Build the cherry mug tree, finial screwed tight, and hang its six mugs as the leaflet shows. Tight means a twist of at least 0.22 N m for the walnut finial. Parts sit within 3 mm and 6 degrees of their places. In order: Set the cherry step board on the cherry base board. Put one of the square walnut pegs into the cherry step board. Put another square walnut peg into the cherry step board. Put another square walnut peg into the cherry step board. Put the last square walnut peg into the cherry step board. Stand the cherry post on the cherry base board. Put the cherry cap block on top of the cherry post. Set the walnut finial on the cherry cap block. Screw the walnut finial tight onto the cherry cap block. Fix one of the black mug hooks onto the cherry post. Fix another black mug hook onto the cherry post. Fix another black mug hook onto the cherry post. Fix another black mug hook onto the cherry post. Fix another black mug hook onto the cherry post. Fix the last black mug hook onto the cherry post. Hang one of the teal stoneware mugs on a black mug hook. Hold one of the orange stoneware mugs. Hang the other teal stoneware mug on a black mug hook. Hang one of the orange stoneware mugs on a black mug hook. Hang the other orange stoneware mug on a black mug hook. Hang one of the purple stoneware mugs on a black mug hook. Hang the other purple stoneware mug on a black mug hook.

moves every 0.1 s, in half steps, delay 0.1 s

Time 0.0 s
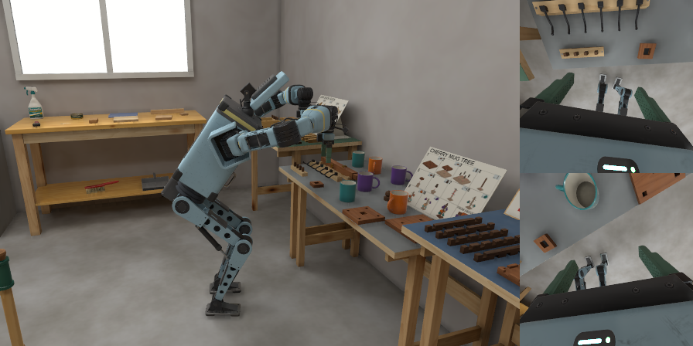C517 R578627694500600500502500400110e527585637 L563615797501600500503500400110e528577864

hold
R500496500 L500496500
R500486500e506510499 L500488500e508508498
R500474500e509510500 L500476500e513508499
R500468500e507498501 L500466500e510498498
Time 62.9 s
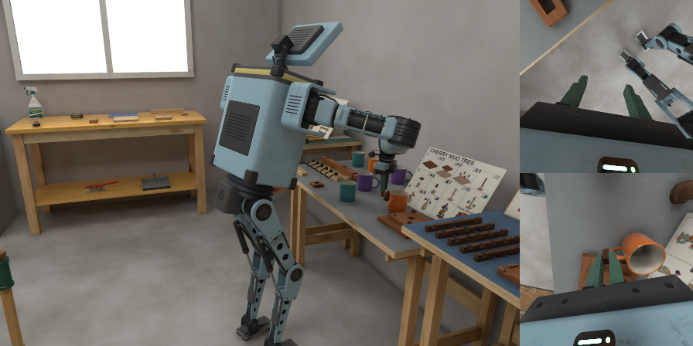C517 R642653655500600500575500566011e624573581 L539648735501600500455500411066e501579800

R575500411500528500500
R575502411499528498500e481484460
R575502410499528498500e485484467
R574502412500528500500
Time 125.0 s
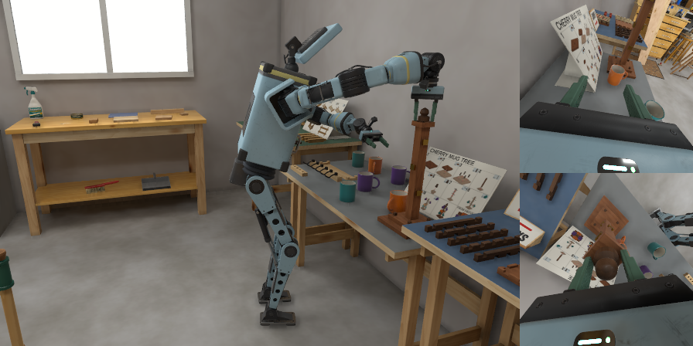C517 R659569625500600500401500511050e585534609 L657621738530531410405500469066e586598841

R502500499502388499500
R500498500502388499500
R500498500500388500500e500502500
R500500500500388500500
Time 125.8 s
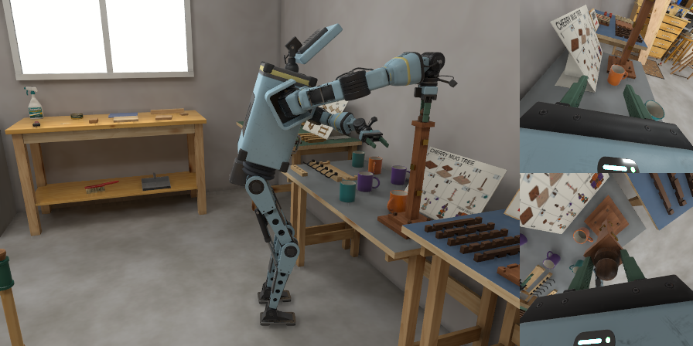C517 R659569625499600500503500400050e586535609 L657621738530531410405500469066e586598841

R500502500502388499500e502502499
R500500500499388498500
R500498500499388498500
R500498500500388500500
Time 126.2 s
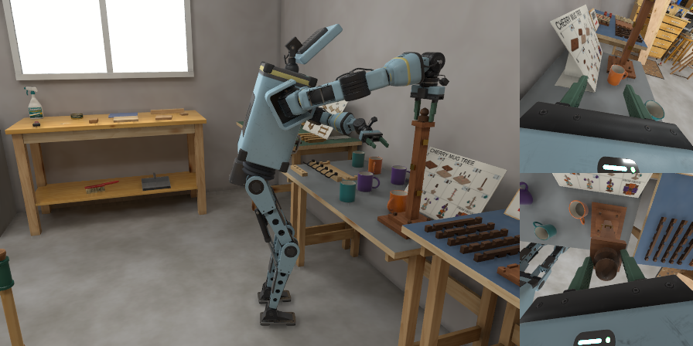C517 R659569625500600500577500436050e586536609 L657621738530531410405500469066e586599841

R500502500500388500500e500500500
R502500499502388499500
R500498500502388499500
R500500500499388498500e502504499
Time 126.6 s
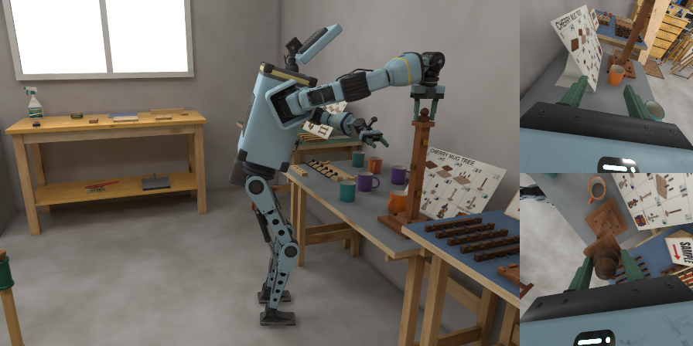C517 R659569625499600501599500517050e587537609 L657621738530531410405500469066e586599841

R500500500499388498500
R500500500500394500460
R500500500500430500460e500500500
R500500500500474500460
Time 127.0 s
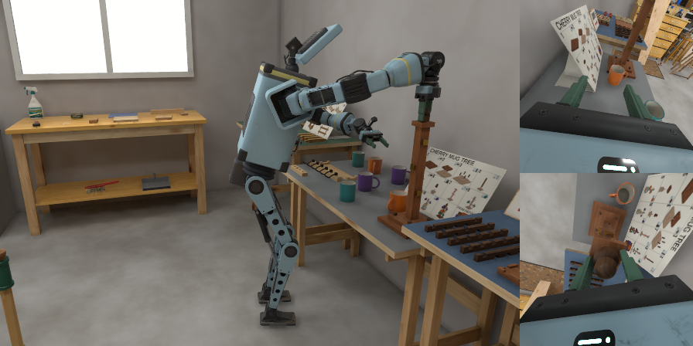C517 R659569625499600500557500582041e587537609 L657621738530531410405500469066e586599841

hold
R500500500500506500500
R500500500500542500500e494482501
R500500500500586500500
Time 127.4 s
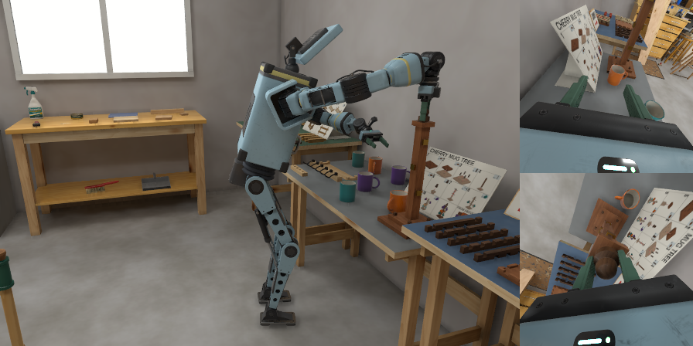C517 R659569625499600500558500582041e586536609 L657621738530531410405500469066e586599841

R500500500500608500500
R500500500500612500500e500494500
R500500500500614500500
R501502502501612502500
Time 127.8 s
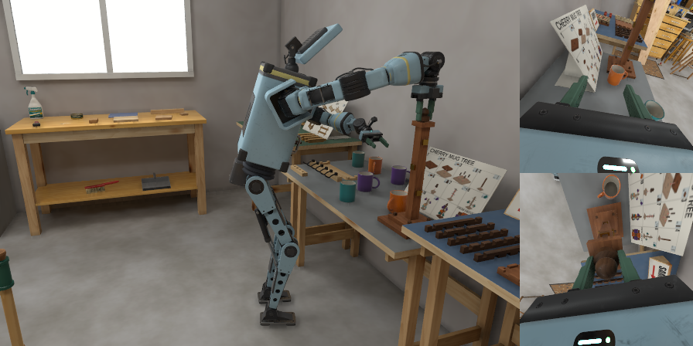C517 R659569624500600500599500515041e585535609 L657621738530531410405500469066e586599841

R500502500501612502500e500494500
R500502500499612503500
R500502500499612503500
R500502500501612502500e500494500
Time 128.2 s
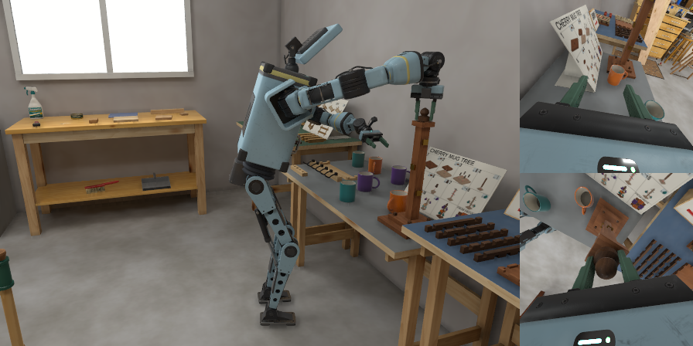C517 R659569625500600500576500435041e586534609 L657621738530531410405500469066e586599841

R500502500501612502500
R500502500501612502500
R500502500501614502500e500492500
R500502500501614502500
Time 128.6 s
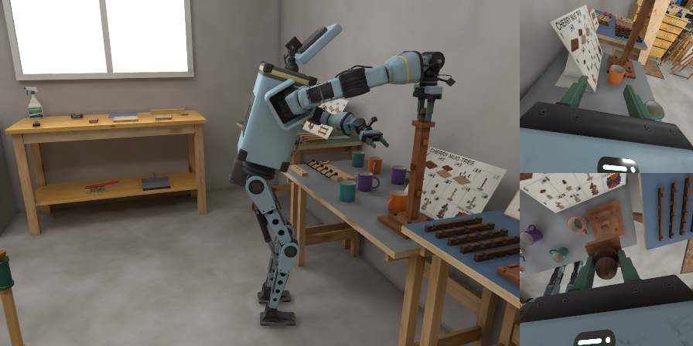C517 R659569624500600500501500400041e585532610 L657621738530531410405500469066e586598841

R500502500501612502500
R500502500501612502500e498494501 Le501502502
R500502500500612500500
R500502500500616500500
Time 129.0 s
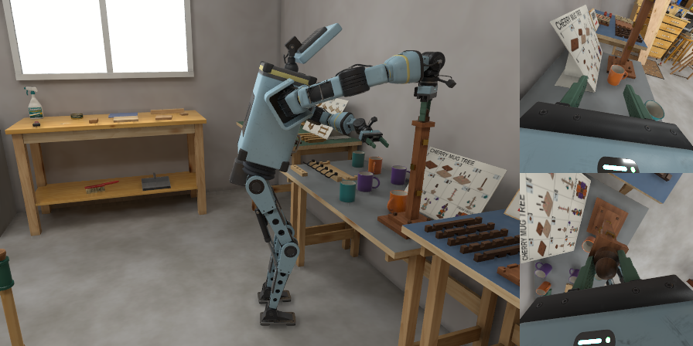C517 R659569624500600500425500434041e585531610 L657621738530531410405500469066e586599841

R500502500500618500500e498494501
R500502500501618502500
R500502500499618503500e497492504
R500502500499618503500
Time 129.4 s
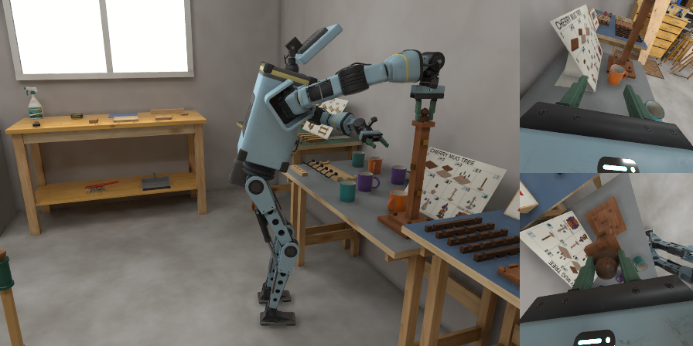C517 R659569624500600501401500517041e584530610 L657621738530531410405500469066e586599841

R500502500499606503500e497492504
R498502501501562502500
R498502501501522502500
hold
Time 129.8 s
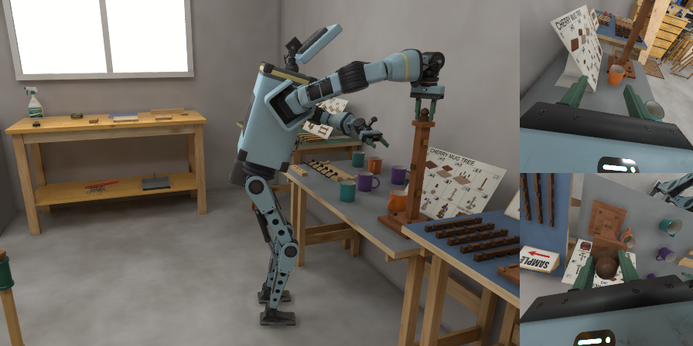C517 R659569624500600500429500570041e584529610 L657621738530531410405500469066e586599841

hold
R501502502501498502510
R501502502501498502509
R500502500
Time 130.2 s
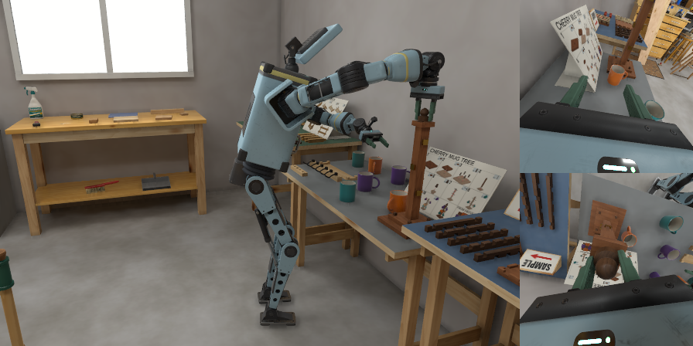C517 R659569625500600500429500571049e584529611 L657621738530531410405500469066e586599841

hold
R500498500502488499500
R500500500502446499500
R500500500499404498500e501506497
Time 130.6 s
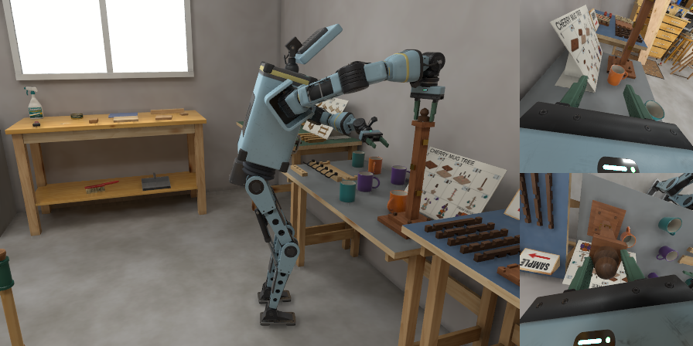C517 R659569625500600501423499564050e584529610 L657621738530531410405500469066e586599841

R500500500499384498500
R500500500500382500500e503502501
R499502498500382500500
R500498500502382499500
